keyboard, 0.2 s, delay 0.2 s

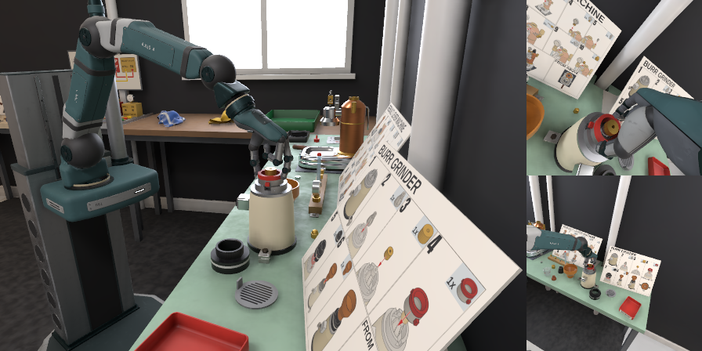R 11 246 741, 1 100 2, 86 0 -51, 33, tips 16 14 124, 15 78 125, 6 45 63. Base. Camera 1225, -1 33 95, 100 2 0

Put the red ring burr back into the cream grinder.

> d1 f2 w1 x15
